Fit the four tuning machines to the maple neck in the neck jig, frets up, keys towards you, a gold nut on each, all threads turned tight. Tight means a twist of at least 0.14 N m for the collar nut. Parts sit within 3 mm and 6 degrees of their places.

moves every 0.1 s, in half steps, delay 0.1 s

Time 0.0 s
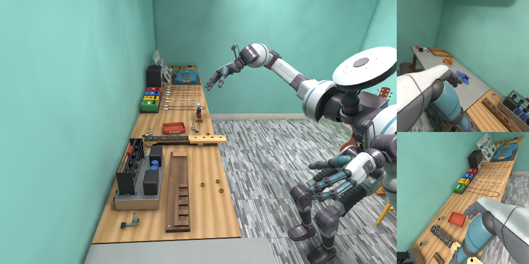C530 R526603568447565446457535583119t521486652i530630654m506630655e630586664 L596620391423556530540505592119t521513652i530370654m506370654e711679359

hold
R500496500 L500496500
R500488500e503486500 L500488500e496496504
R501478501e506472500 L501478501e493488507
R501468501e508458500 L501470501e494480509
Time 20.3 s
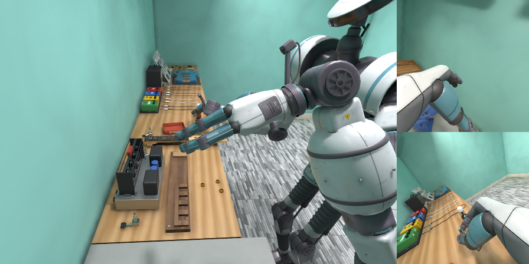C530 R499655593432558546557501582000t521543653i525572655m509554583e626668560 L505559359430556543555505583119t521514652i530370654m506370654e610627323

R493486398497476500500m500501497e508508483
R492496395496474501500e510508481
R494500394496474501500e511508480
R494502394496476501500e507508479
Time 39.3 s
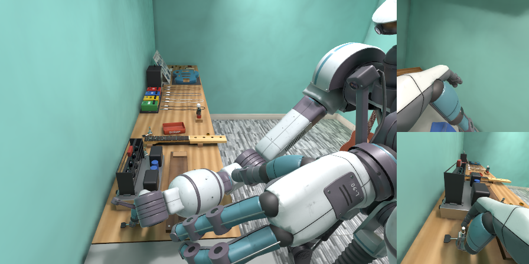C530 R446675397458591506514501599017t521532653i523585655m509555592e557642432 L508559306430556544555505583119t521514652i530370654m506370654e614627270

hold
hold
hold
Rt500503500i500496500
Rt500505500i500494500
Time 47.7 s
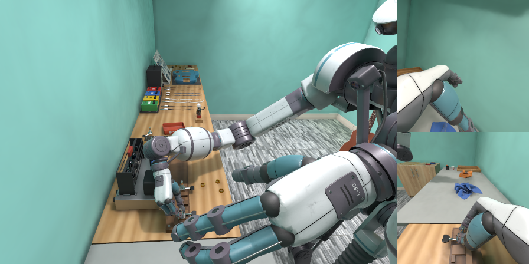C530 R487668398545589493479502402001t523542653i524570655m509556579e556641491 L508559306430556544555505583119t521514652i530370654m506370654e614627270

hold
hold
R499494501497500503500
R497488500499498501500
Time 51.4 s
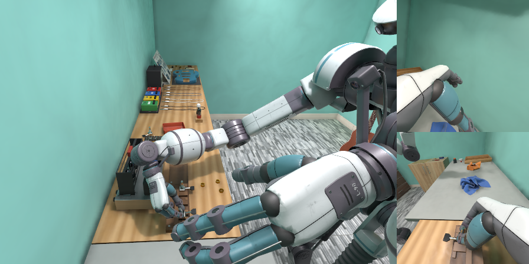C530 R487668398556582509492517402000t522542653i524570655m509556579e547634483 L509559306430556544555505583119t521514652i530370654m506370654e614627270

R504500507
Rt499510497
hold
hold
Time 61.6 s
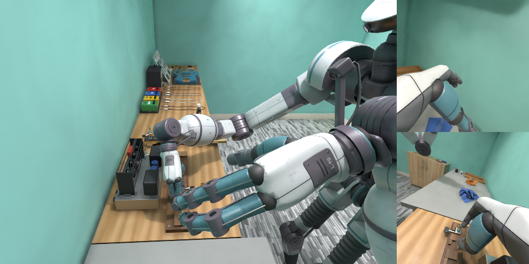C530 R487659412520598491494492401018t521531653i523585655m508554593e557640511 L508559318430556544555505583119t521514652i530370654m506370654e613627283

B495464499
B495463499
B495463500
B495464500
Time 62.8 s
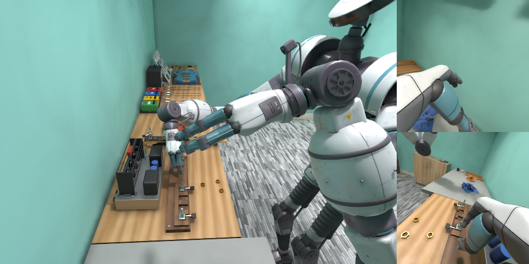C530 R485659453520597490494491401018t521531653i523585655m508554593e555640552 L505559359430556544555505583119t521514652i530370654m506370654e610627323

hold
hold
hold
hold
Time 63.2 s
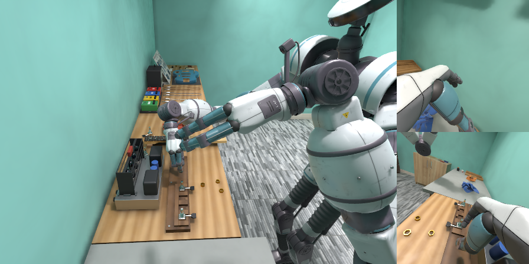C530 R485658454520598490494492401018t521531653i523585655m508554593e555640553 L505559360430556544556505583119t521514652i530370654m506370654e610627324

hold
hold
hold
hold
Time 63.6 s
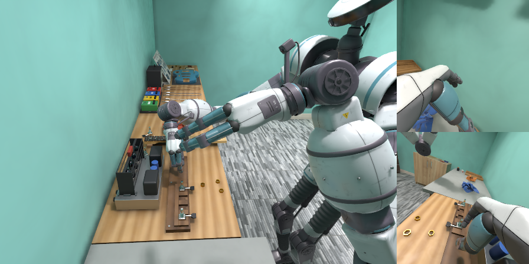C530 R485659454520598490494492401018t521531653i523585655m508554593e555640553 L505559360430556544556505583119t521514652i530370654m506370654e610627324

R500472500
R499442501
R497416503500504500500
R497406503500508500500
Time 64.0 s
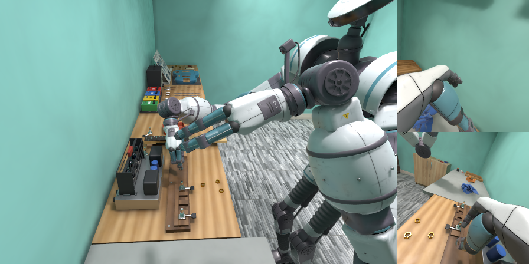C530 R485655454520598491494492401018t521531653i523585655m508554593e553638553 L505559360430556544556505583119t521514652i530370654m506370654e610627324

R494390509501512499500
R492382514500518497500
R488382524500532497500
R482390533500542494500
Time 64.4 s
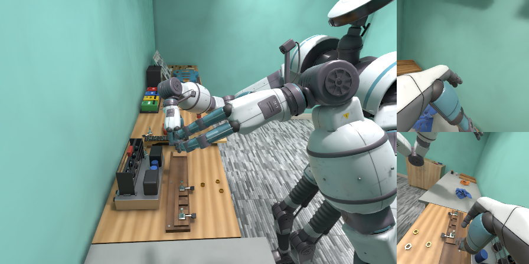C530 R484630456519597489485492402018t521531653i523585655m508554593e547631555 L505559360430556544556505583119t521514652i530370654m506370654e610627324

R479406539500548494500
R480430541499554496500
R480456541499556496500
R480474541499554496500
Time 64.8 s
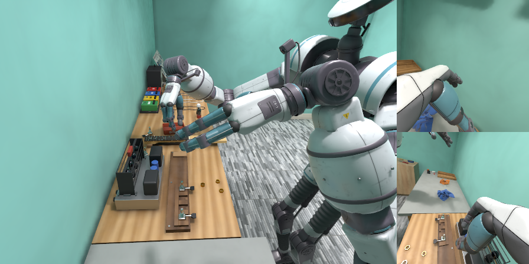C530 R480609463518597482451493413018t521531653i523585655m508554593e546625562 L505559360430556544556505583119t521514652i530370654m506370654e611627324

R481486540499554496500
R482496541499554496500e523510525
R482500541500554497500
R480502541499554499500
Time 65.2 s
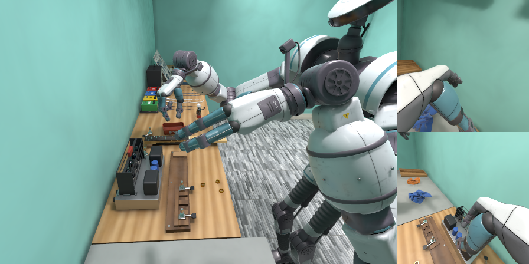C530 R475605472512596474420494440018t521531653i523585655m508554593e550625569 L505559360430556544556505583119t521514652i530370654m506370654e610627324

R480500541497554497500
R481502540497554497500
R482502539499556499500
R482502539499556499500
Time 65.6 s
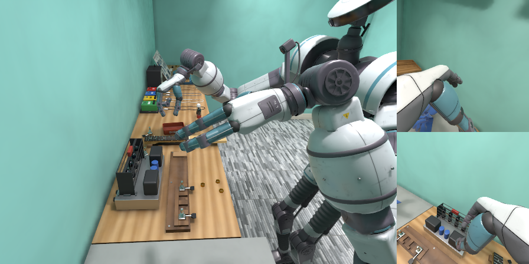C530 R471605481503595468403495477018t521531653i523585655m508554593e554627573 L505559360430556544556505583119t521514652i530370654m506370654e610627324

R482502539499554499500
R482504539499554499500
R482504539499554499500
R482504539497554500500
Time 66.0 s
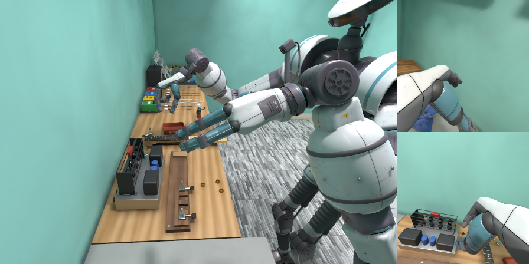C530 R466605490490594467402497519018t521531653i523585655m508554593e555629572 L505559360430556544556505583119t521514652i530370654m506370654e610627324

R481510537497556500500
R482520536497556500500
R482536536497554500500
R482552536499554501500
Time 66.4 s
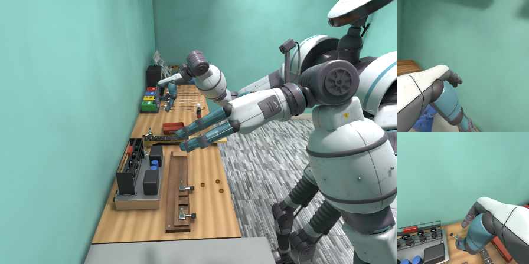C530 R462607498477592469418498557018t521531653i523585655m508554593e555632567 L505559360430556544556505583119t521514652i530370654m506370654e610627324

R482572536500556500500e514528477
R482588536500554500500e519532477
R484606531499548501500e529540478
R486620526499540501500e538546478
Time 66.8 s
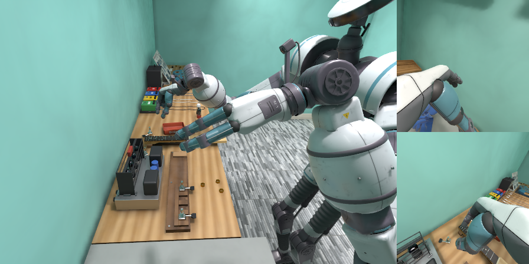C530 R457621507465591478447500585018t521531653i523585655m508554593e558638562 L505559360430556544556505583119t521514652i530370654m506370654e610627324

R490626519501532501500e541544481
R495624511501522501500e542538485
R499616507500514500500e541534489
R500602506501508499500e537528494
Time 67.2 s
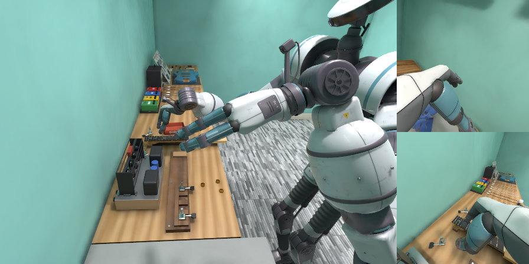C530 R454646512460591486469500595018t521531653i523585655m508554593e566647559 L505559360430556544556505583119t521514652i530370654m506370654e610627324

R501584501e528522497
R500564500e521516498
R501536499e514510500
Re506502500
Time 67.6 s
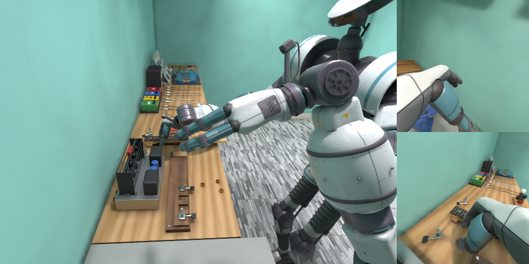C530 R454665513460591488472500596018t521531653i523585655m508554593e573652558 L505559360430556544556505583119t521514652i530370654m506370654e610627324

R500500500
hold
hold
hold
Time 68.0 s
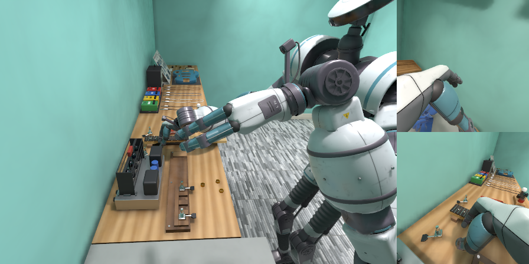C530 R454666512460591488472500596018t521531653i523585655m508554593e573652557 L505559360430556544556505583119t521514652i530370654m506370654e611627324

hold
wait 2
R482508496
R460516489499502501500
R445522483
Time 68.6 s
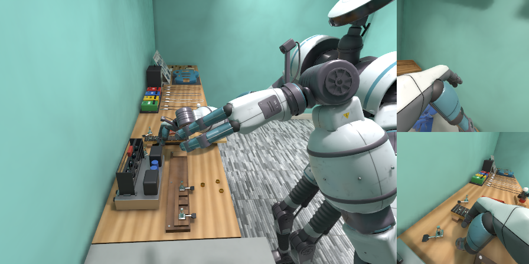C530 R452667512460591488472500596018t521531653i523585655m508554593e573652557 L505559360430556544556505583119t521514652i530370654m506370654e611627324

R439526480500500503500e465490467
R442526483e466488472
R449522487
R459516488
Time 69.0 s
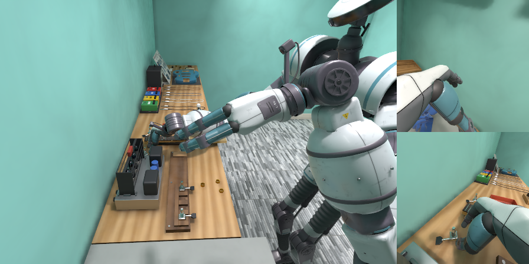C530 R439672508459591488473500596018t521531653i523585655m508554593e565650549 L505559360430556544556505583119t521514652i530370654m506370654e610627324

R470510491
R486506495
hold
hold
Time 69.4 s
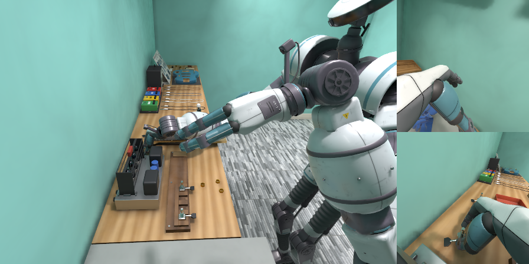C530 R434675507459590488473500596018t521531653i523585655m508554593e562649545 L505559360430556544556505583119t521514652i530370654m506370654e610627324

hold
hold
Rt500504500i500496500
Rt500506500i500494500
Ri501494500
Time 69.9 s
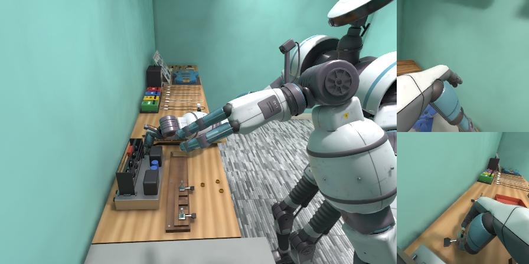C530 R434674507459590488473500596016t521532653i523584655m508554593e562649545 L505559360430556544556505583119t521514652i530370654m506370654e610627324

Rt500505500i501494500
Rt500504500i501494500
Rt500504500i501494500
Rt500505500i501494500
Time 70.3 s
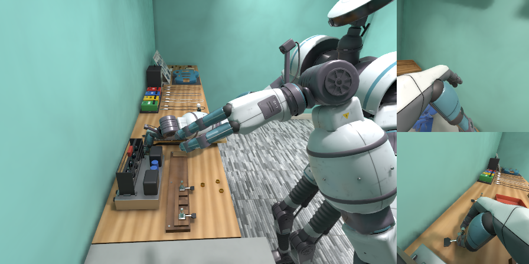C530 R434674507459590488473500596006t521539653i524576655m508554593e562649545 L505559360430556544556505583119t521514652i530370654m506370654e610627324

Rt500505500i501494500
Rt500501500i500498500
Rt500504498i500495498m500500499
Rt501508497i501491496m501500496
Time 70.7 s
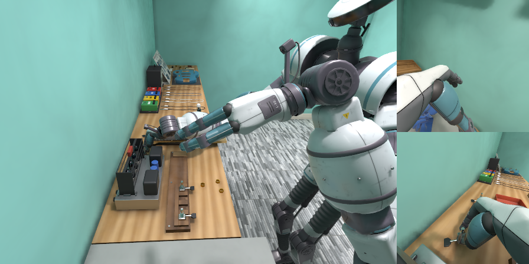C530 R434674507459590488473500596001t521541654i525572656m508554593e562649545 L505559360430556544556505583119t521514652i530370654m506370654e610627324

Rt501511496i502489496
R500488500i502490497m500500496
R500468500m500500496
R499444499m500500496
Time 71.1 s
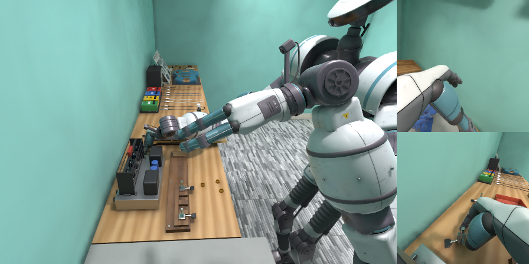C530 R434674507459590488473500596000t521543653i525571655m509554589e562649545 L505559360430556544556505583119t521514652i530370654m506370654e610627324

R500426497m500500496e479480507
R501410496500496500500e473474510
R504396493499492499500t502509498m500500496e472472509
R508386486499488499500e472470509
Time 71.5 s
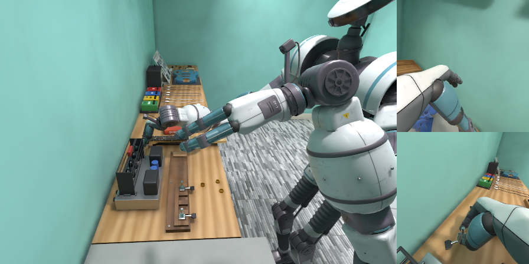C530 R434659506458590488472500596000t521543652i525571655m509554584e558645546 L505559360430556544556505583119t521514652i530370654m506370654e610627324

R514384474499482499500m500500496e470468510
R519388466499472499500e473470513
R523392456497464497500t503510497m500501498e478472515
R529398447496456499500e479474513
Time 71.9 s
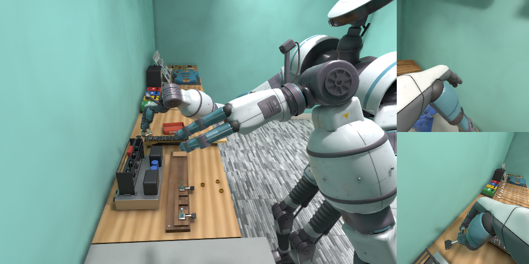C530 R437634501461590481459501591000t520543653i525571655m509555579e552639549 L505559360430556544556505583119t521514652i530370654m506370654e610627324

R534406439496450499500e480474512
R536422434494448497500e485478507
R536432431494446497500e486480503
R535450429494444497500e490486502
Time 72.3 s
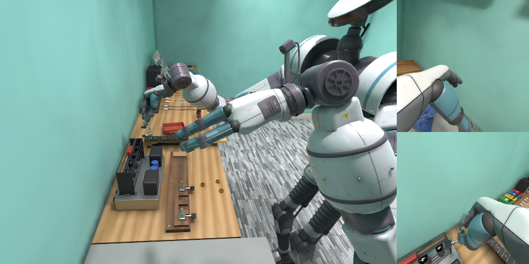C530 R445614488471590467430503572000t521543653i525571655m509555579e547633551 L505559360430556544556505583119t521514652i530370654m506370654e610627324

R535468429494444497500e493494499
R534478430494446497500e493496496
R534490430494446494500
R535498429494444494500
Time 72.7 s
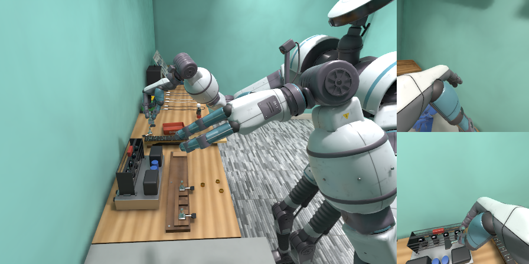C530 R453606472488590457408506538000t521543653i525571655m509555579e545631551 L505559360430556544556505583119t521514652i530370654m506370654e610627324

R534502427496444496500
R534502427496446496500
R534502427496446493500
R535502426497446494500
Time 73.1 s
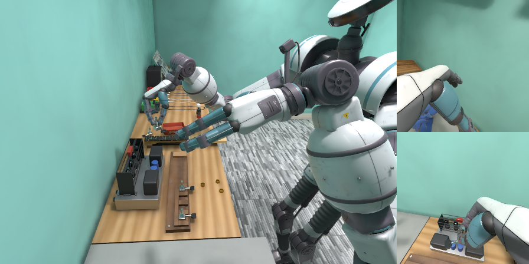C530 R462605457509589455400509499000t521543653i525571655m509555579e543630547 L505559360430556544556505583119t521514652i530370654m506370654e610627324

R534502424497446494500
R534504424497446494500
R535510423497444494500
R535524423500446494500t504509498
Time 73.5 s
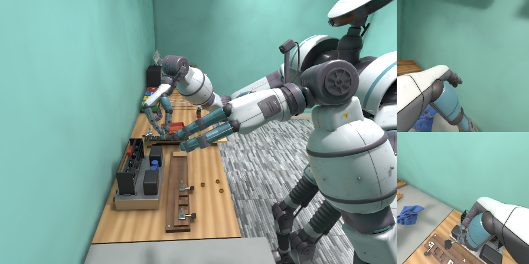C530 R470606441529588462409513460000t521543653i525571655m509555579e539627539 L505559360430556544556505583119t521514652i530370654m506370654e610627324

R537540422500446494500
R537560424500446494500
R535576426501448496500
R531592433501454496500
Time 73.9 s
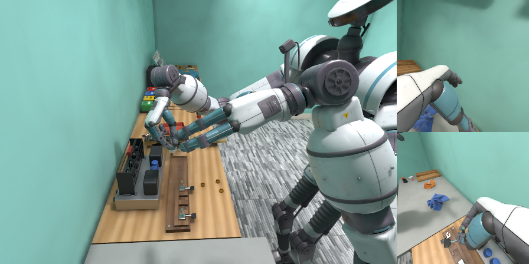C530 R479614425545587479434516427000t522542653i525571655m509555579e536626527 L505559360430556544555505583119t521514652i530370654m506370654e610627324

R529604444500462497500
R522614460500472497500
R515614473500482500500e513516498
R511610483500488500500e510512513
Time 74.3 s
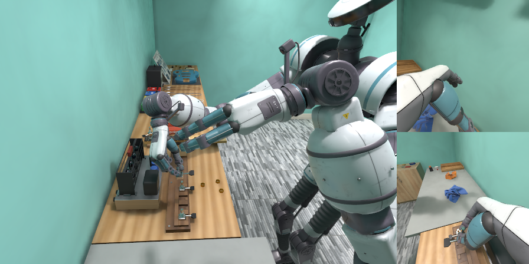C530 R485636414551586494459519411000t523542653i525571655m509555579e538630517 L505559360430556544556505583119t521514652i530370654m506370654e610627324

R506600494
R503586497
R500568497499500501500
R501544499
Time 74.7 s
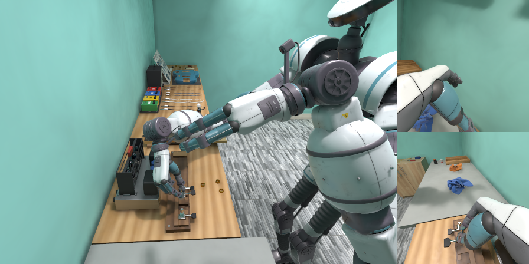C530 R486658411552585497464519409000t523542653i525571655m509555579e541634518 L505559360430556544556505583119t521514652i530370654m506370654e610627324

R501522501
hold
hold
hold
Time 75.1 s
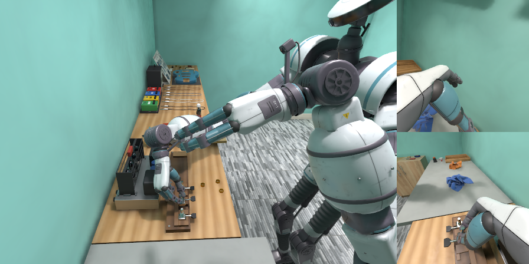C530 R486664411551586497464518408000t523542653i525571655m509555579e542636518 L505559360430556544556505583119t521514652i530370654m506370654e610627324

Rt501510497
hold
hold
R499502499501500499500
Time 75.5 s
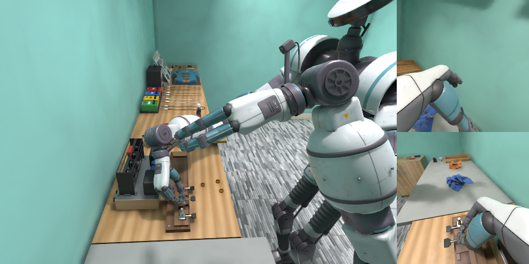C530 R486664411551586497464518409000t522543653i525571655m509555579e542636518 L505559360430556544556505583119t521514652i530370654m506370654e610627324

R500506497503502497500
R500510497501502496500
R500512497501502496500
R499512499
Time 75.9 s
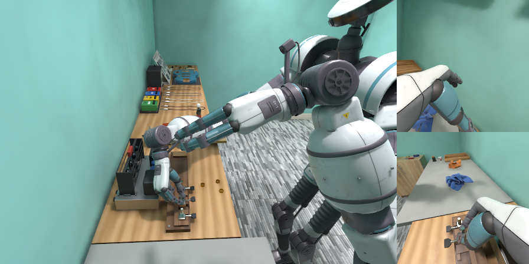C530 R486665411553585498464520409000t522543653i525571655m509555579e542636517 L505559360430556544556505583119t521514652i530370654m506370654e610627324

R500510500
R500510500
R499508499
R497504497
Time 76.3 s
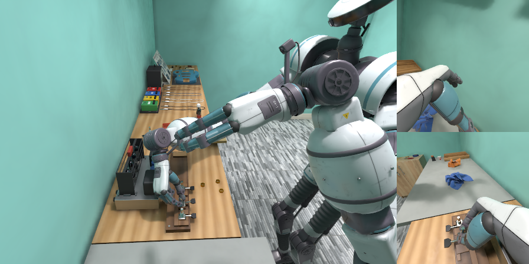C530 R486667411554584498463521409000t522543653i525571655m509555579e543636516 L505559360430556544556505583119t521514652i530370654m506370654e610627324

R496504496
R494502494
R494502494499500501500
R499500499493500507500
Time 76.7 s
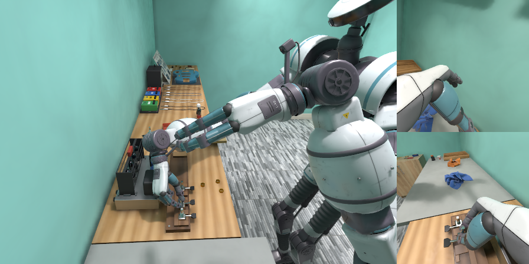C530 R485668410554584498463521409000t522542653i525571655m509555579e542636515 L505559360430556544556505583119t521514652i530370654m506370654e610627324

R504500504486500512500
R509502508483502514500
R507502510482502516500
R507504507485500513500
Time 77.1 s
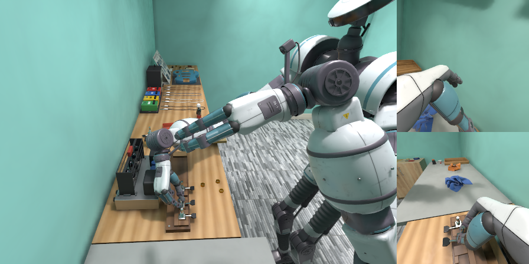C530 R486668410547588491462511408000t523542653i525571655m509555579e546639520 L505559360430556544556505583119t521514652i530370654m506370654e610627324

R507504507487500510500
R506504506490500507500
R504506504492500506500
R503506503494500503500
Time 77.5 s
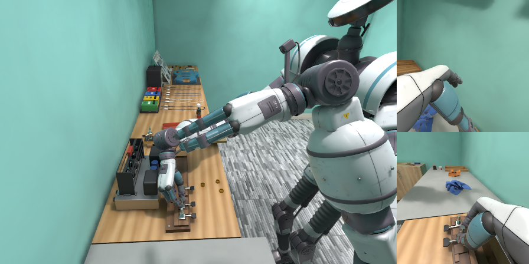C530 R487669412540590483461499408000t523542653i525571655m509555579e551644525 L505559360430556544556505583119t521514652i530370654m506370654e610627324

R503506503496500501500
hold
R501502501
hold
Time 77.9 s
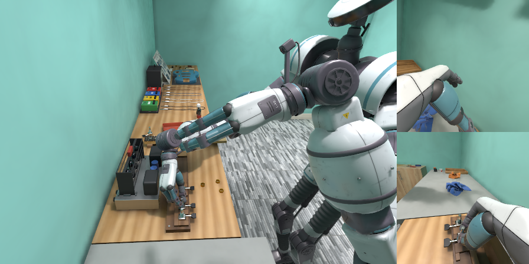C530 R487670412538590479461495408000t522542653i525571655m509555579e553646526 L505559360430556544556505583119t521514652i530370654m506370654e610627324

hold
R500502500500498500500t501507498i501492497
R499502499500496500500t500502499i500497499
R499500499500498500500t500499500i500501500
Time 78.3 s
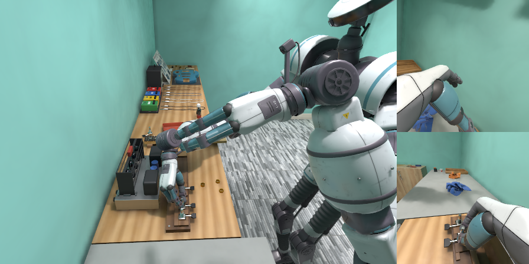C530 R487670412538590480462495408000t522542653i525571655m509555579e553646526 L505559360430556544556505583119t521514652i530370654m506370654e610627324

R500500500500502500500
Ri500501500
R500500500500498500500t500499500i500501500
R499496501t500497500i499503500
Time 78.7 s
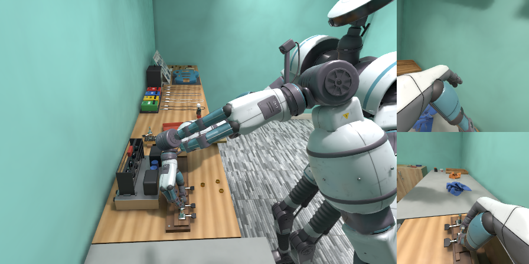C530 R487670412538590480462495408003t522541653i525572655m509555579e553646526 L505559360430556544556505583119t521514652i530370654m506370654e610627324

R497490500t500493500i499509500m500499503
R494482503t500490500i499511500m500500505
R494472503t500493500i499509500m500497507
R492462503t500497500i499504500m500499508
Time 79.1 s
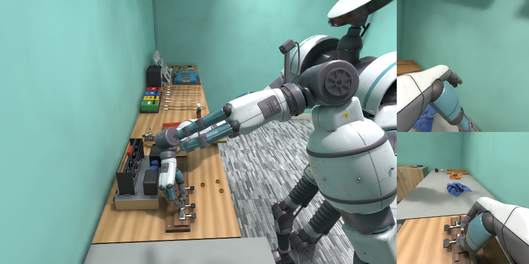C530 R487668412539590480463495407013t522534653i524580655m509555581e552645526 L505559360430556544556505583119t521514652i530370654m506370654e610627324

R489454503m500500508
R492444503t499501500m500500504
R497434503m500500503
R499416504500504500500m500501502
